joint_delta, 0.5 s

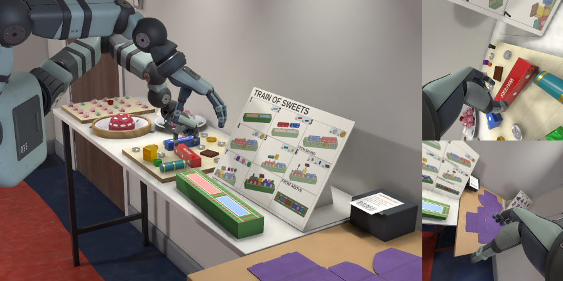R joints 152 11 48 88 54 -26 -14, 550 -88 328, 0 0 -100, 100 0 0, 81, tips 13 -10 103, 18 89 104, 3 90 105, -11 90 102. L joints 148 64 20 117 71 28 -21, 419 478 77, -16 26 -95, -84 -54 0, 29, tips 13 -11 105, 13 -68 106, 5 -36 62, -9 -34 56. Torso joints 625. Base. Camera 729 -1238 685, -12 94 -33, 99 13 1

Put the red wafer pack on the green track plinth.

L450487503484463517505500t500500500i500499500m500500501r500500500 B500500500
